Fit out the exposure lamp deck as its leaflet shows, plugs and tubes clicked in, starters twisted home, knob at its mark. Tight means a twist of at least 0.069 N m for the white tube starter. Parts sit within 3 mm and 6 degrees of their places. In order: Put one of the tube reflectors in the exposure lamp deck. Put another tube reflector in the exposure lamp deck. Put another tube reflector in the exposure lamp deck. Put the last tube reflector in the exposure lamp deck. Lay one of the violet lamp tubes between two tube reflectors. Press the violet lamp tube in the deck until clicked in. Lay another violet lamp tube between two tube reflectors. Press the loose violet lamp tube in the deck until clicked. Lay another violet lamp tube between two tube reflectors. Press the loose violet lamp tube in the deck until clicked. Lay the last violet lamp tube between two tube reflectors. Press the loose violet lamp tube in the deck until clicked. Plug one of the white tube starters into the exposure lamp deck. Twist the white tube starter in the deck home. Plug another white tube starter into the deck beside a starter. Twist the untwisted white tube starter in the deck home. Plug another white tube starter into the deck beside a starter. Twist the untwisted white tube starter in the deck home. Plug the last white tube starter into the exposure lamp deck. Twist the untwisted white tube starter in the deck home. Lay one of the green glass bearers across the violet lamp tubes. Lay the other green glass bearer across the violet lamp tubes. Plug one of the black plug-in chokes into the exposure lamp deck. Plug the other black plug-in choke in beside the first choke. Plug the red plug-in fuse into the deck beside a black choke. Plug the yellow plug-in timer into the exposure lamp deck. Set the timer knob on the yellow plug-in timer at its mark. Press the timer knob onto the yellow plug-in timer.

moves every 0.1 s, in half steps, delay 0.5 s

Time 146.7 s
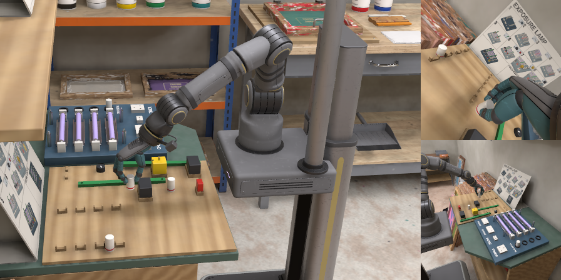C528 R461718613500600500402500479014t513524604i518551605m504552605e549638654

R428496677499482502500t502512496m500496498e449498564
R433498680501482502500
R435498681501482502500
R441500681502480501500
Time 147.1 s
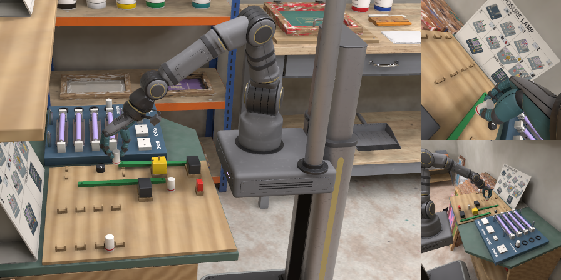C528 R450716635501600500404501472014t513525604i518551605m504552605e541633666

R443498681500480500500
R449500683499480502500
R451498684499482502500
R456500681499482502500
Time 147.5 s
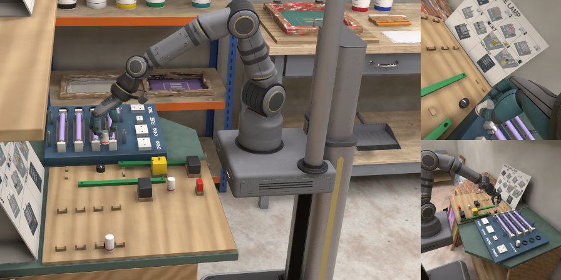C528 R438716663500600500407500463014t513525604i518551605m503551605e532632678

R459500676500484500500
R464500667500484500500
R468500655502486501500t500512497
R473504638502488501500e447584580
